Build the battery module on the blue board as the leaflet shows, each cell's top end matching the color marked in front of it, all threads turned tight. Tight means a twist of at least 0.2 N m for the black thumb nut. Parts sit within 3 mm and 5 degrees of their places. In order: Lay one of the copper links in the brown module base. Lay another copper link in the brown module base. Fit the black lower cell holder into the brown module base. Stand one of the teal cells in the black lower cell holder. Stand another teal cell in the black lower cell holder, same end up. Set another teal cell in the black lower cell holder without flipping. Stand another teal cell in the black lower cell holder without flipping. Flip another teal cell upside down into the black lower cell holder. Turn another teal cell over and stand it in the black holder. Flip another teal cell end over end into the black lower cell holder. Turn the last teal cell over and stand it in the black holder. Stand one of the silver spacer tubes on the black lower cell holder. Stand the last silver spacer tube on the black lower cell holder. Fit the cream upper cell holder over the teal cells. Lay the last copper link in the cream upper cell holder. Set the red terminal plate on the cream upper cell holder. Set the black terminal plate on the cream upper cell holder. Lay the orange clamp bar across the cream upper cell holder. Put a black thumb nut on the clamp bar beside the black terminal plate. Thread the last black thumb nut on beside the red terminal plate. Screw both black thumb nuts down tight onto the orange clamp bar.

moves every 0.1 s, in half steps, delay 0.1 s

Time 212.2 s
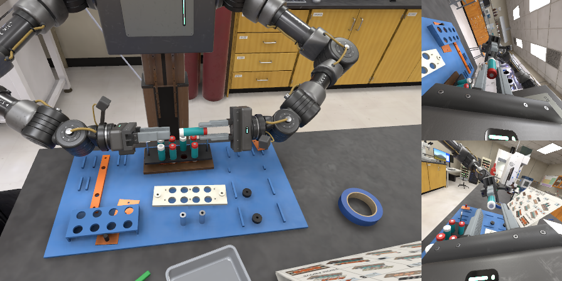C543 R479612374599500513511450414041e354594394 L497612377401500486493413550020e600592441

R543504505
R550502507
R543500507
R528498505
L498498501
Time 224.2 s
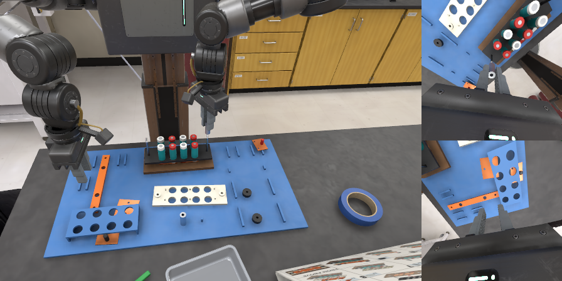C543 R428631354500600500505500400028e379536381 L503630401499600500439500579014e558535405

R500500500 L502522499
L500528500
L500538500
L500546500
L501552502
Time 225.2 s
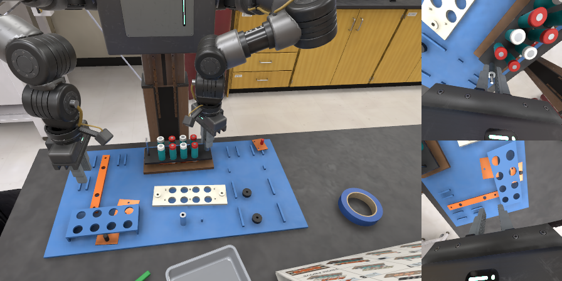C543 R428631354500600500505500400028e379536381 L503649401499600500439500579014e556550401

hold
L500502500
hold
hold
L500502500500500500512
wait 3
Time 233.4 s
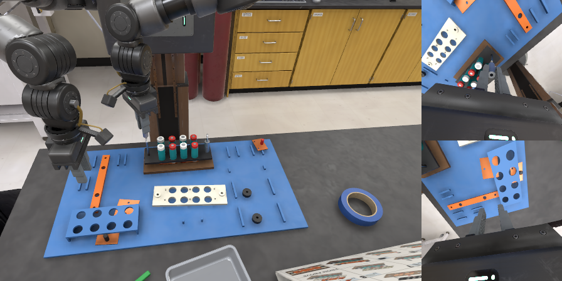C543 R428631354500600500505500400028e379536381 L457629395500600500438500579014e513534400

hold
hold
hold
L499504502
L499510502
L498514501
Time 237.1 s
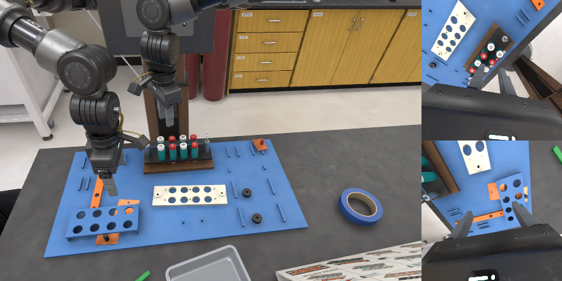C543 R452638357500600500505500400087e403543378 L479625400500600500446500584031e536530401

R606532517 L607534527500512500500
R606532517 L606534525500512500500e598516519
R606532515 L609534527500512500500
R601530514 L608532525500512500500
R592526513 L606534525500512500500
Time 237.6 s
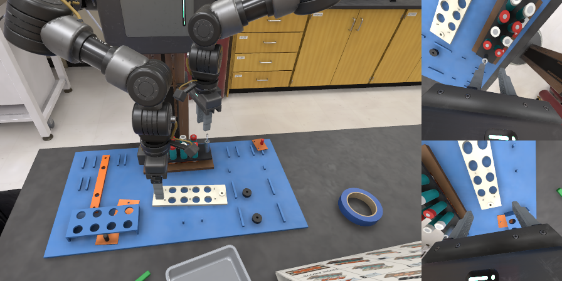C543 R478646361500600500505500400087e428552382 L505633406500600500455500589031e561535406

R573522511 L606534525499512498500
R550516507 L609534527499512498500
R526508503 L608532525500512500500e602528564
R511502501 L606532525500512500500
L602532525500512500500
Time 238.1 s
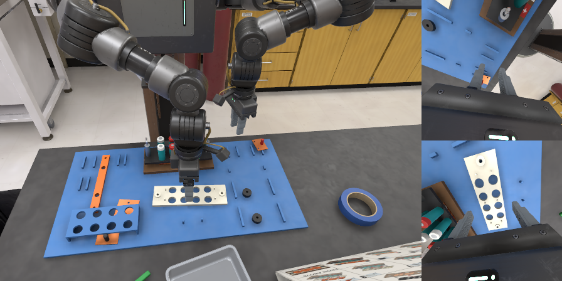C543 R491650363500600500505500400087e440557387 L531641412499600500464500593031e587543420

L594530525500512500500
L576524519499508498500
L553516513499506498500
L529508507
L511502501
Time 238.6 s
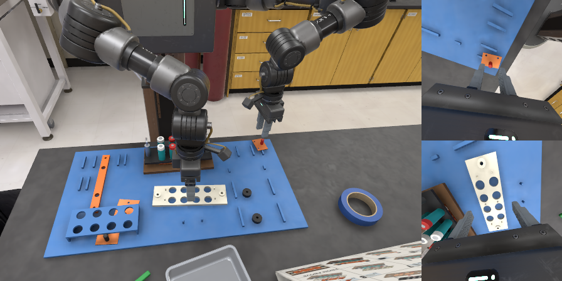C543 R492650363500600500505500400087e440557387 L550647417500600500472500596031e601548434

hold
hold
hold
R500508500
R498518501
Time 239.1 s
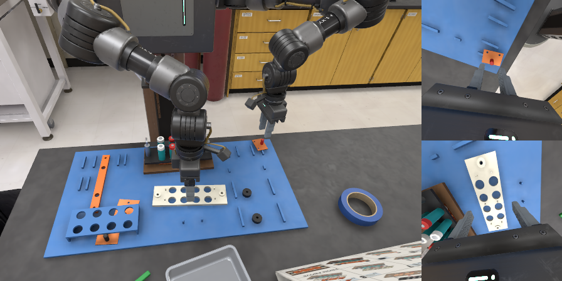C543 R492650363500600500505500400087e440557387 L551648417500600500472500596031e601548434

R499536502
R498548501
R500550500
R500540500
R500528500
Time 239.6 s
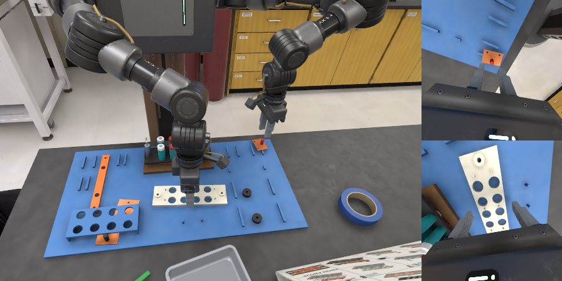C543 R491660363500600500505500400087e442564388 L551648417500600500472500596031e601548434

R498516501
R498508501
hold
hold
R500500500500500500460
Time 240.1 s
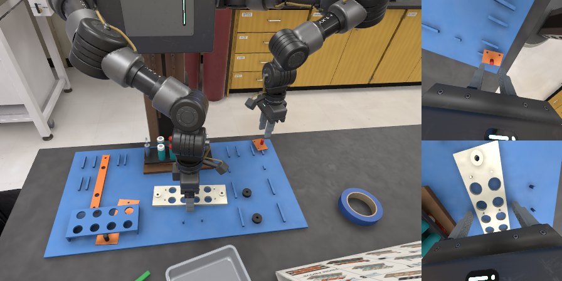C543 R491663363500600500505500400087e442566388 L551648417500600500472500596031e601548434

R500500500500500500460
R500500500500500500460
R500500500500500500460
R500500500500500500490
R500500500500500500490
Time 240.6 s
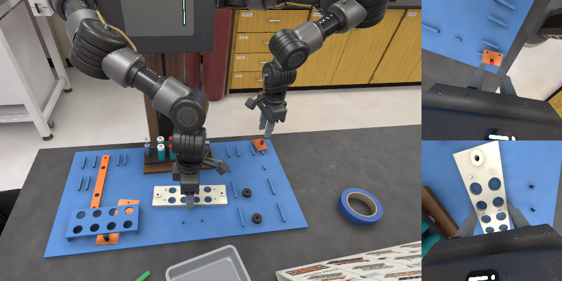C543 R491663363500600500505500400066e442566388 L551648417500600500472500596031e601548434

R500500500500500500490
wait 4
R501486502e499482498
R499470504
R494444518500498500500
R486426539
R478418564500496500500
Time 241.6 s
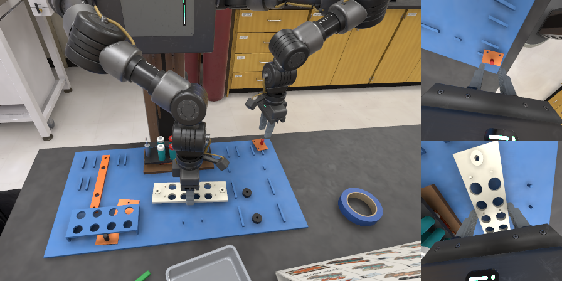C543 R491656365500600500506500400066e438558386 L551648417500600500472500596031e601548434

R470420582502494499500
R469422593502492499500e451436486
R470424595502492501500e465438495
R470428591501494502500e476428504
R473436584501494502500e484430509
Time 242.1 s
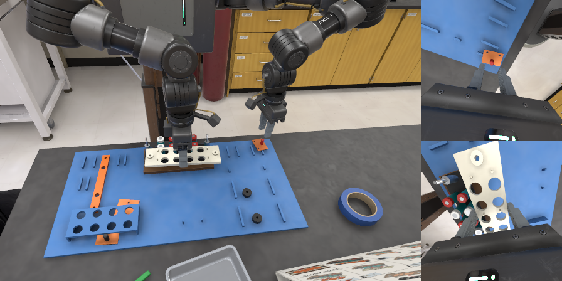C543 R484637385500600500511500401066e427542383 L551648417500600500472500596031e601549434

R478462566e492452508
R484490550502496501500
R491516527
R497526511
R501522502
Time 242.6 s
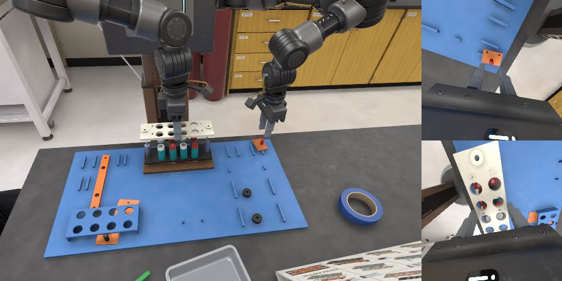C543 R480632398500600500514500401066e427538384 L551648417500600500472500596031e601549434

R500508500
R498500501
hold
hold
hold
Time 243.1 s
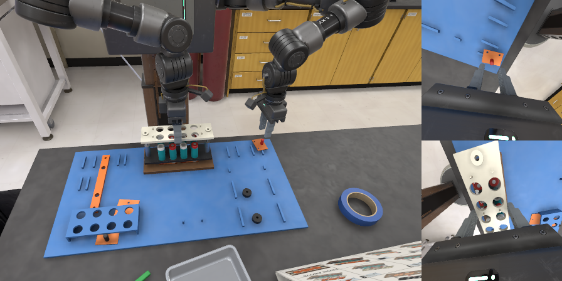C543 R480634398500600500514500401066e427539384 L551648417500600500472500596031e601549434

R500504500
R499510502
R499514502499500498500
R498514501
R500520500
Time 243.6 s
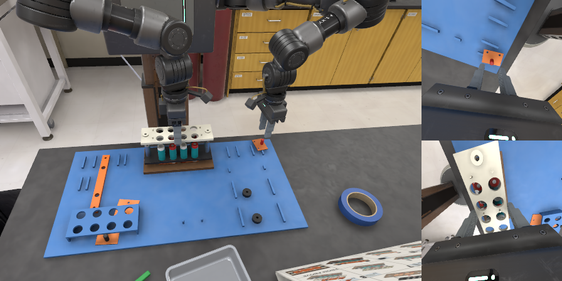C543 R480636398500600500514500401066e427541383 L551648417500600500472500596031e601549434

R500526500
R501530502
R500528500
R500522500
R500514500
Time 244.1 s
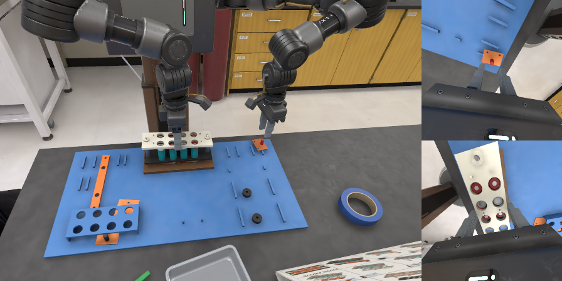C543 R480643398500600500514500401066e428546383 L551648417500600500472500596031e601549434

hold
hold
hold
R498502501499502502512
hold
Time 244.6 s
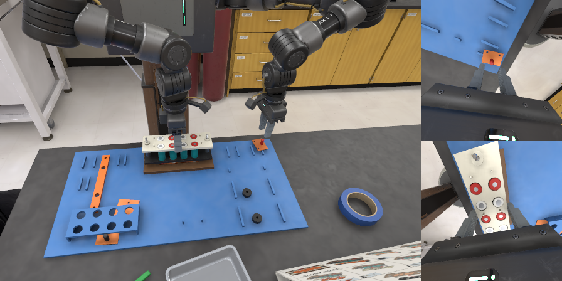C543 R480644398501600500514500401066e428547383 L551648417500600500472500596031e601549434

R498502501501500502500
R500500500
R500498500
R500486500
R500470500
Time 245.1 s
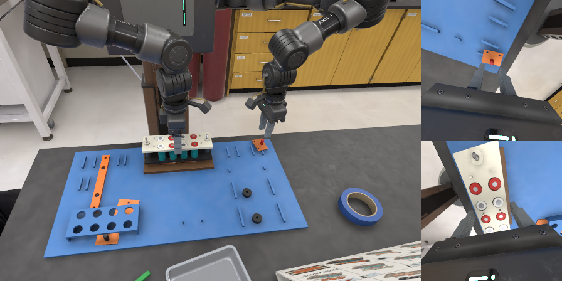C543 R480644398500600500513500401078e428546383 L551648417500600500472500596031e601549434

R494454493500494500500e488458503
R487448483500484500500
R471464460500462500500
R454490438500442500500
R436512416500424500500
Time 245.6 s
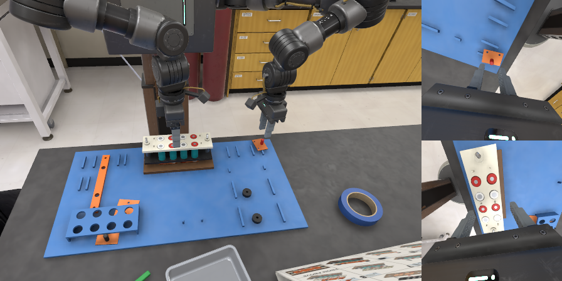C543 R477635393500600500530500405078e421538382 L551648417500600500472500596031e601549434

R430520407500412500500e434494487
R426522402500408500500e442492491
R429522403500406500500e448494493
R429522403500406500500e455494495 L501500502
R432528408500412500500e459512492
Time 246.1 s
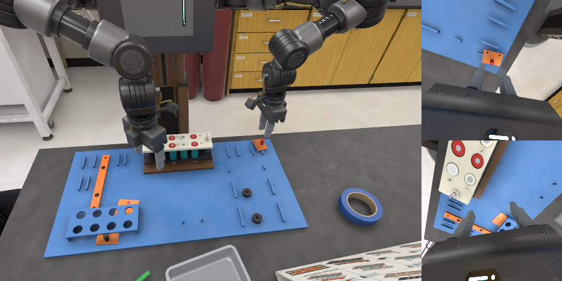C543 R459640370500600500587500450078e407537380 L551648417500600500472500596031e601549434

R444542424498428501500e466538488
R459558447498448501500e474558486
R478556473498472501500e487558489
R493542488500488500500
R501522498
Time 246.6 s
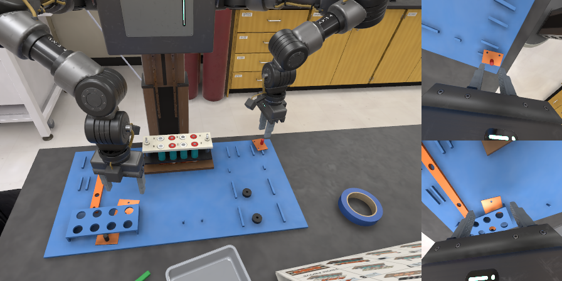C543 R449651356500600500600500494078e402548377 L551648417500600500472500596031e601549434

R501508502
R501502502
hold
hold
R500512500
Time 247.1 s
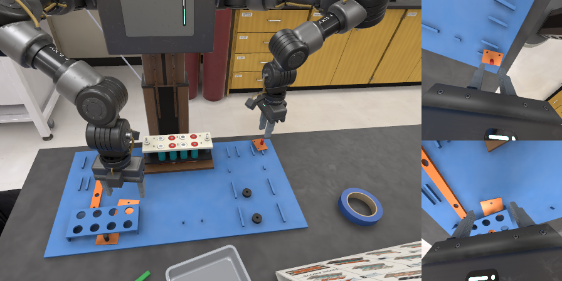C543 R449653356500600500600500495078e402549377 L551648417500600500472500596031e601549434

R501526502498502499500
R499542502
R499548502
R498540501
R500526500
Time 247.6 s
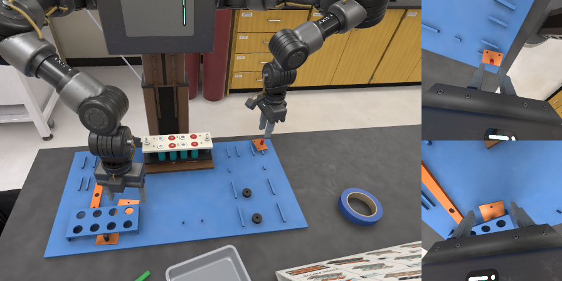C543 R449661356500600500600500494078e403555377 L551648417500600500472500596031e601549434

R500512500
hold
hold
R500500500500500500460
R500500500500500500460
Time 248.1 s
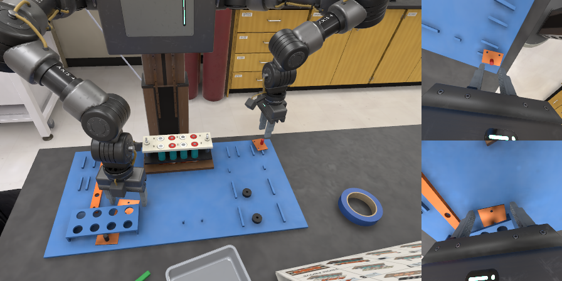C543 R449663356500600499600500494078e403557377 L551648417500600500472500596031e601549434

R500500500500500500460
R500500500500500500460
R500500500499500498490
R500500500499500498490
R499500504500500500490
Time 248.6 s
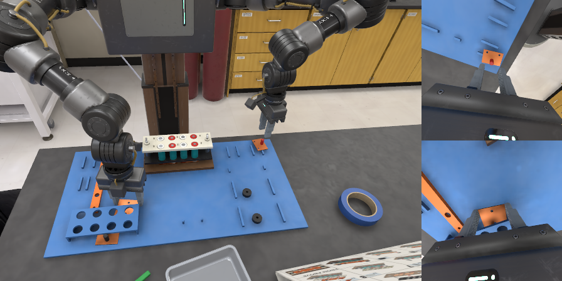C543 R449663356500600499600499494058e403557377 L551648417500600500472500596031e601549434

R499500511
R497500521
R496500530
R495500535
R495500528
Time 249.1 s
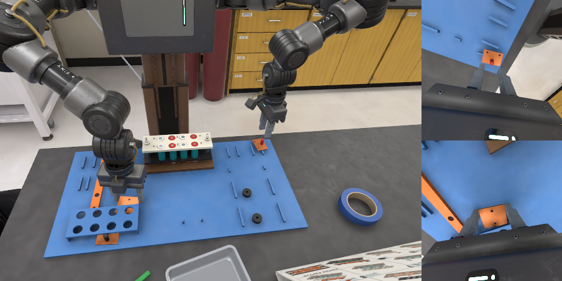C543 R448663361500600499600500494058e401556377 L551648417500600500472500596031e601549434

R496500518500500500510
R498500507500500500509
hold
hold
R500494500500500500512
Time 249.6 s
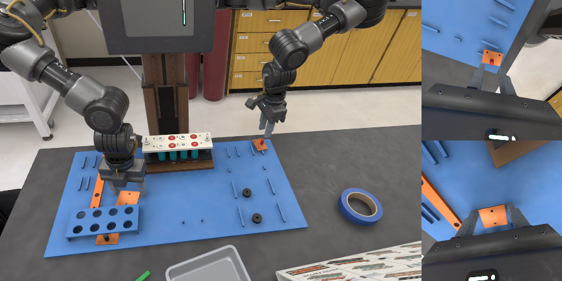C543 R448663364500600499600500495067e400556377 L551648417500600500472500596031e601549434

R500484500
R500470494
R500456484
R500456475502500499500
R500466475
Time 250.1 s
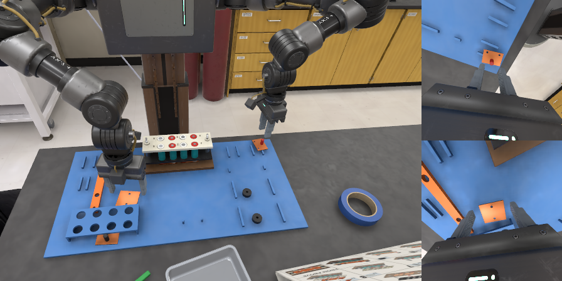C543 R448657362500600499600500495079e400551377 L551648417500600500472500596031e601549434

R498482484e507482502
R500492492
hold
hold
hold
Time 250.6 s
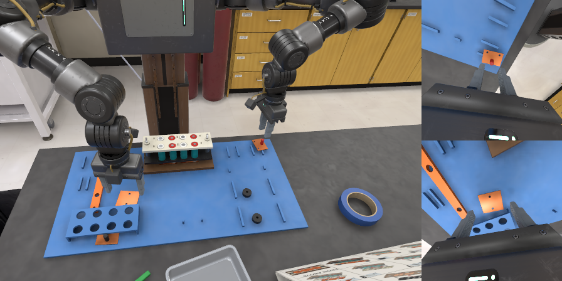C543 R448654359500600500600500495079e400549377 L551648417500600500472500596031e601549434

hold
hold
hold
R498500501
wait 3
R500512500
R500524500
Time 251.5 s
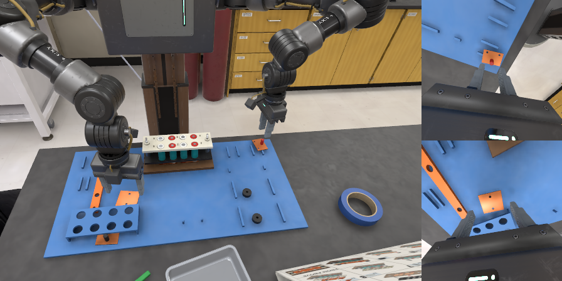C543 R448654359500600500600500495079e400549377 L551648417500600500472500596031e601549434

R501538502
R499544502
R499538502
R500524500
R502510499
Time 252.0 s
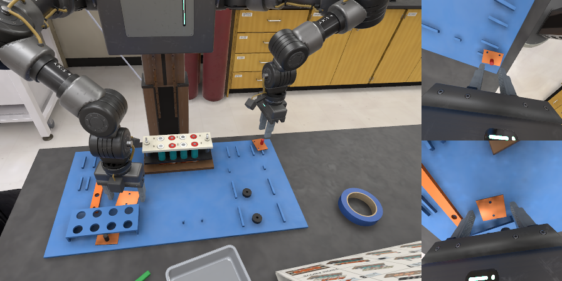C543 R447663359500600500600500495079e401556377 L551648417500600500472500596031e601549434

hold
R500500500
R500500500500498500460
R500500500500500500460
R500500500500500500460
hold
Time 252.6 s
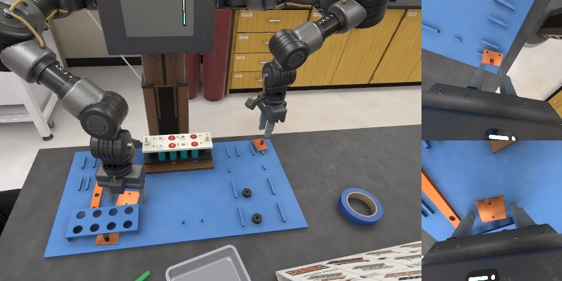C543 R448663359500600500600500495071e402556377 L551648417500600500472500596031e601549434

R498498501500500500460
R500498500500500500490
R500498500500500500490
R500500500500500500490
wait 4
R500488500
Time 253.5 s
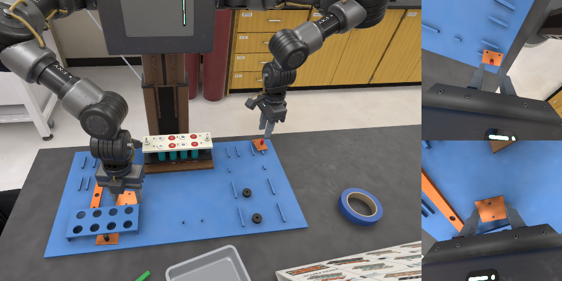C543 R447663359500600500600500495058e402556377 L551648417500600500472500596031e601549434

R501472502
R501448502
R504432507
R516428521500496500500
R534438541500494500500
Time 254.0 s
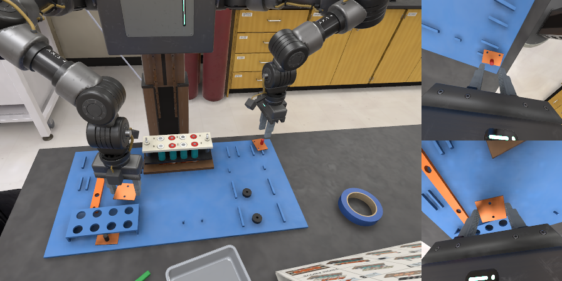C543 R449651360501600500600499496058e400547377 L551648417500600500472500596031e601549434

R550450561501492502500e537460509
R561458575501490502500e548464510
R567460581500488500500e555468512
R570462583500488500500e557472514
R568460583502488499500e565472518
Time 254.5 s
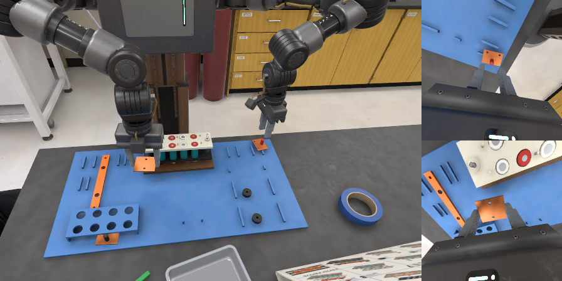C543 R463640378500600499600500504058e411539380 L551648417500600500472500596031e601549434

R565462582502488499500
R562464577502490499500
R558472571500490500500
R546492554
R531514537500494500500
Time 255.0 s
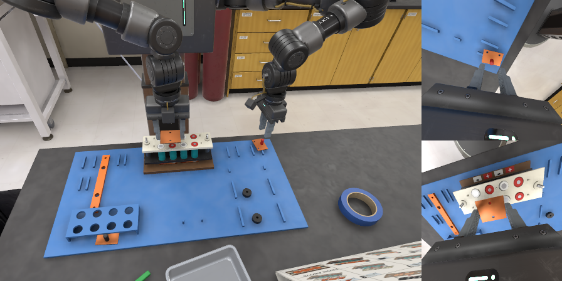C543 R478633396500600499599500512058e425534385 L551648417500600500472500596031e601549434

R515528519
R505528505
R500518500
hold
hold
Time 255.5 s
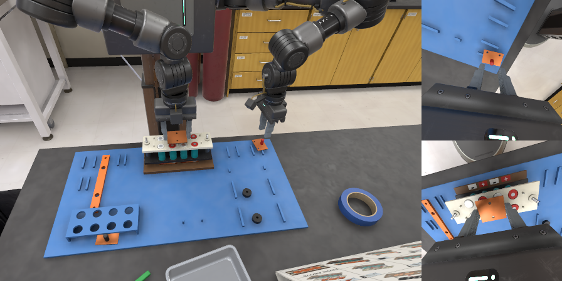C543 R480638398500600500599500514058e429538385 L551648417500600500472500596031e601549434

hold
hold
R500504500 L500508500
R501510502502502499500 L500518500
R501514502 L498534501502500499500
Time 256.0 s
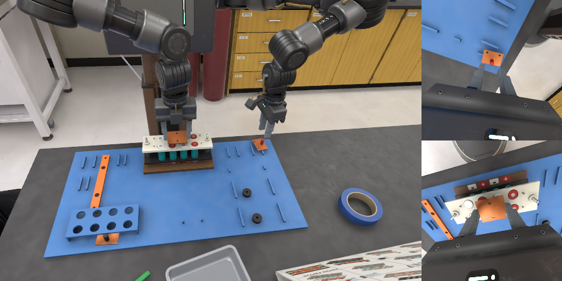C543 R480639398500600500599500514058e429539385 L551649417500600500472500596031e601550434

R501516502 L498544501e500542494
R500514500 L498544501e501548498
R498512501 L500536500e502538499
L500524500e499522498
R498502501 L500514500e499510498
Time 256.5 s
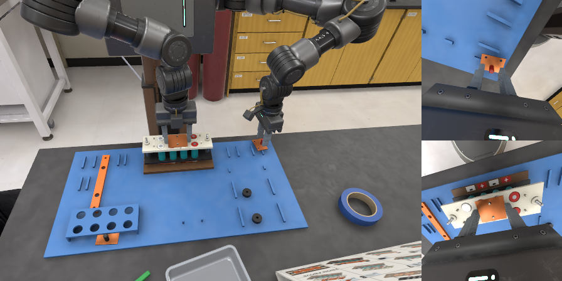C543 R480642398500600501599500513058e429541384 L551658417500600501472499596031e601558433

Le500506500
L500502500
hold
L500500500500502500469
hold
hold
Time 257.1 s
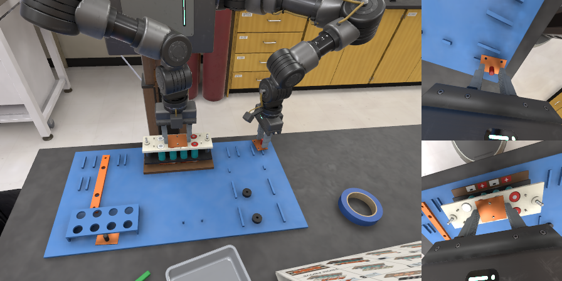C543 R480642398500600501599500513058e429541384 L551659417500600500473500596030e601559433

hold
hold
hold
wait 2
R501502502500500500511
hold
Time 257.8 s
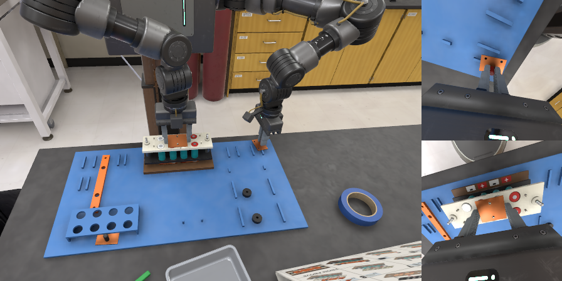C543 R480642398500600501599500513062e429542384 L551659417500600500473500596010e601559433

hold
hold
R498494501 L498492501
R498482501 L498480501
R497468495500506500500 L496456499500494500500
R493456488500516500500 L491428496500484500500
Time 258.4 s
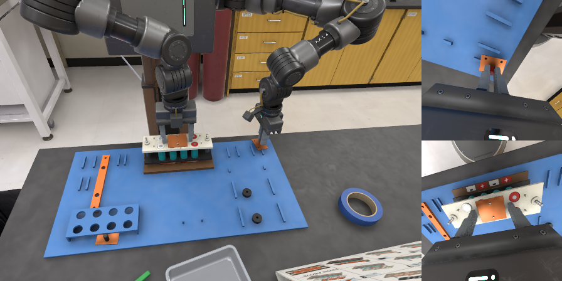C543 R480640398500600501599500513069e428539384 L551657417500600500472500596010e601557433

R484464471500536500463 L476420494500464500500e489436490
R473482453500558500500 L458430489500440500500
R464504435500578500500e454512483 L442450483502418499500
R457516425500592500500e447522481 L432464477502402499500
R456520421500598500500e450528482 L427472476500394500500
